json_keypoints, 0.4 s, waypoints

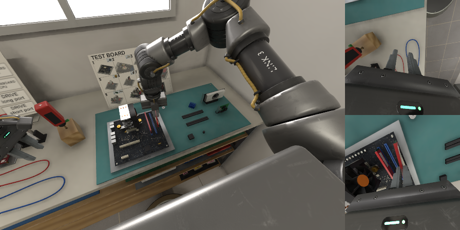R 526 -89 89, 0 0 -100, -14 -99 0, 5. L 429 332 188, 0 0 -100, -93 37 0, 27. Base. Head -20 51. Camera 122 -26 571, 59 -22 -77, -35 -94 0
{"right": {"points": [525.9, -88.6, 209.2, 527.6, -76.4, 89.1, 524.1, -101.3, 89.2]}, "left": {"points": [429.8, 332.0, 307.7, 407.5, 340.3, 187.7, 451.4, 322.7, 187.7]}, "base": [0.0, 0.0, 0.000], "head": [-0.357, 0.883]}

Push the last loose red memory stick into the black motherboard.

{"right": {"points": [524.5, -64.8, 194.4, 525.5, -54.2, 74.4, 525.9, -74.4, 74.4]}, "left": {"points": [429.5, 331.8, 307.9, 407.2, 340.0, 187.9, 451.2, 322.4, 187.8]}, "head": [-0.355, 0.882]}
